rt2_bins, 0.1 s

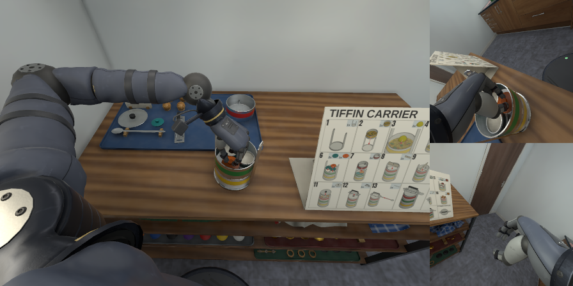R 208 -550 323, 35 -1 -94, 80 -52 30, 26, tips 15 26 124, 24 67 125, 6 67 125, -10 40 66, -21 39 59. L 411 154 112, 1 -1 -100, -3 100 -1, 3, tips 16 -34 125, 16 -58 126, 7 -45 63, -10 -43 56, -22 -42 51. Head 30 49. Camera 118 39 543, 57 33 -75, 50 -87 0

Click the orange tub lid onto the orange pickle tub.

0 128 128 128 128 128 128 186 128 128 128 128 128 128 128 128 128 128 128 128 128 128 128 129 128 125 128 128 128 254 128 128 128 128 128 128 128 128 128 128 128 128 128 128 128 128 128
